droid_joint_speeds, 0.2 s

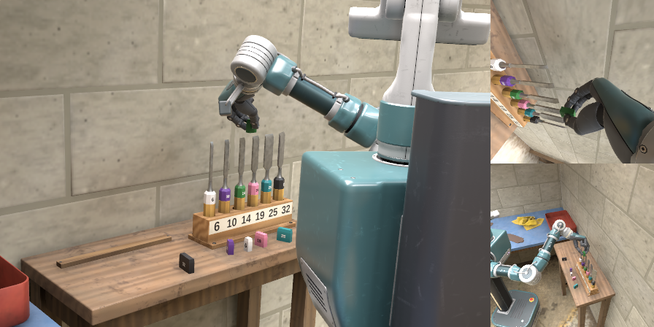R joints 91 5 -63 81 30 -98 4, 659 55 261, 43 -56 -71, 80 60 1, 7, tips 15 34 124, 24 57 125, 6 57 125, -10 42 56, -22 42 51. Torso joints 555. Base. Camera -673 382 502, 94 -23 -24, -22 -97 5

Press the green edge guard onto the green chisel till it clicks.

[0.14, -0.42, -0.11, -0.70, -0.16, -0.08, 0.15, 1.00, 0.000, 0.000, 0.000, 0.000, 0.000, 0.000, 0.000, 0.000, 0.000, 0.000, 0.000, 0.000, 0.000, 0.000, 0.000, 0.000, 0.000, 0.000, 0.00]
